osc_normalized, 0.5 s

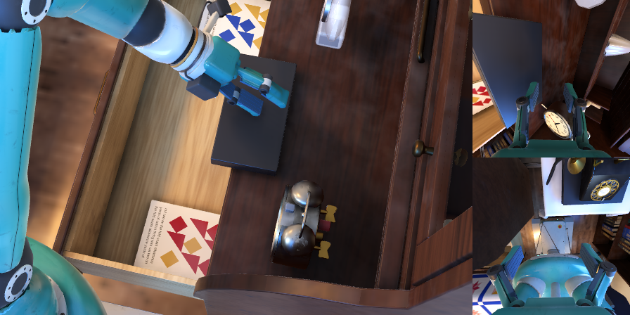R 439 8 965, 0 0 -100, 0 -100 0, 96. L 333 530 825, 78 -6 -62, 62 3 78, 46. Camera 361 126 1717, -6 33 -94, 98 22 2

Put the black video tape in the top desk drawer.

[0.000, 0.000, 0.000, 0.000, 0.000, 0.000, -1.00, -0.475, 0.017, -0.013, 0.092, -0.477, 0.218, 0.04]
